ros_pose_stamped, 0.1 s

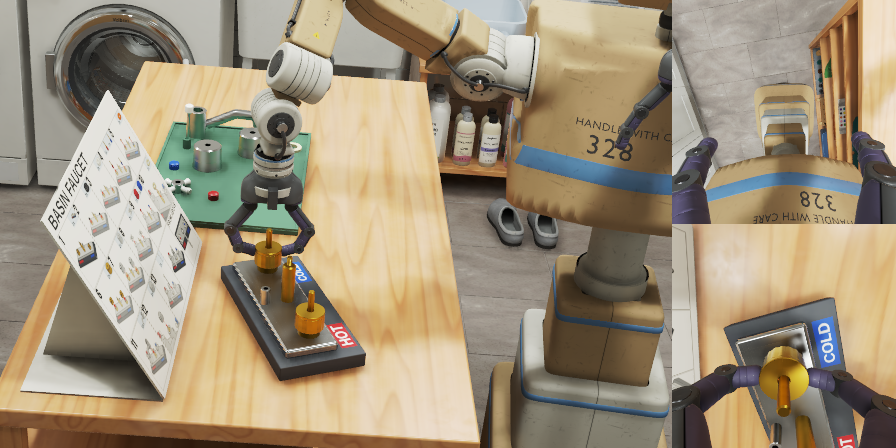R 284 -572 923, 0 0 -100, -21 98 0, 35, tips 0 -26 130, 0 25 130. L 283 -8 1186, 0 0 -100, 0 -100 0, 126, tips 0 75 146, 0 -74 147. Base. Camera 1752 -336 1810, -87 -8 -48, -13 99 8
right_pose: {position: {x: 0.2840, y: -0.5721, z: 0.9231}, orientation: {x: 0.105, y: -0.994, z: 0.002, w: 0.001}}
right_gripper: {position: 0.0347}
right_thumb: {thumb_x: 0.0000, thumb_y: -0.0260, thumb_z: 0.1298}
right_index: {index_x: 0.0000, index_y: 0.0253, index_z: 0.1300}
left_pose: {position: {x: 0.2834, y: -0.0080, z: 1.1863}, orientation: {x: -1.000, y: 0.000, z: 0.001, w: 0.001}}
left_gripper: {position: 0.1261}
left_thumb: {thumb_x: 0.0000, thumb_y: 0.0746, thumb_z: 0.1460}
left_index: {index_x: 0.0000, index_y: -0.0740, index_z: 0.1465}
base: {forward: 0.0000, left: 0.0000, turn_left: 0.000}

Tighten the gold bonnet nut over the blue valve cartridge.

right_pose: {position: {x: 0.2855, y: -0.5723, z: 0.9234}, orientation: {x: -0.126, y: -0.992, z: 0.001, w: -0.001}}
right_gripper: {position: 0.0198}
right_thumb: {thumb_x: 0.0000, thumb_y: -0.0149, thumb_z: 0.1246}
right_index: {index_x: 0.0000, index_y: 0.0081, index_z: 0.1221}
left_pose: {position: {x: 0.2833, y: -0.0080, z: 1.1862}, orientation: {x: -1.000, y: 0.000, z: 0.001, w: 0.001}}
base: {forward: 0.0001, left: 0.0001, turn_left: 0.000}
